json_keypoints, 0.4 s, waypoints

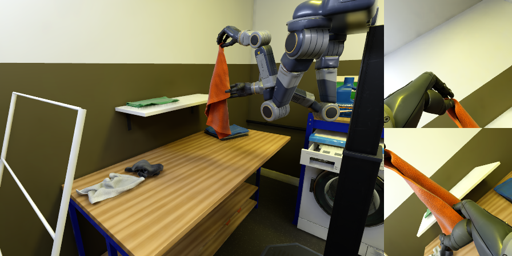R 472 71 1242, 56 81 -19, 82 -57 0, 35, tips 15 22 124, 21 72 125, 4 72 125, -12 73 121, -28 75 110. L 501 55 1478, 87 -22 -44, -43 10 -90, 0, tips 14 -36 125, 21 -52 126, 4 -50 126, -13 -47 122, -28 -49 109. Base. Camera -107 998 1354, 64 -72 -28, -75 -66 -3
{"right": {"points": [405.0, -25.6, 1265.4, 449.5, 86.9, 1242.4, 495.0, 55.3, 1242.5], "thumb": [14.8, 21.7, 124.1], "index": [21.1, 72.3, 125.0], "middle": [3.6, 71.8, 125.0], "ring": [-12.4, 72.8, 121.4], "little": [-28.0, 75.0, 109.5]}, "left": {"points": [396.4, 80.7, 1530.6, 496.6, 55.7, 1468.6, 505.2, 53.6, 1486.6], "thumb": [13.9, -36.2, 124.9], "index": [21.4, -52.1, 126.2], "middle": [3.9, -50.3, 125.7], "ring": [-12.9, -46.9, 121.6], "little": [-28.0, -49.1, 108.7]}, "base": [0.0, 0.0, 0.000]}

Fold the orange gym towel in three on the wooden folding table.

{"right": {"points": [405.9, -32.4, 1266.3, 445.1, 81.9, 1241.9, 492.4, 51.9, 1241.8], "thumb": [14.9, 21.4, 124.2], "index": [21.1, 72.4, 125.0], "middle": [3.7, 71.9, 124.9], "ring": [-12.4, 72.7, 121.4], "little": [-27.9, 74.9, 109.5]}, "left": {"points": [396.9, 79.7, 1532.3, 497.1, 54.7, 1470.4, 505.7, 52.7, 1488.3], "thumb": [18.8, -67.6, 110.6], "index": [19.0, -31.3, 116.7], "middle": [4.7, -41.3, 120.7], "little": [-27.9, -49.1, 108.7]}, "base": [0.0, 0.1, 0.000]}
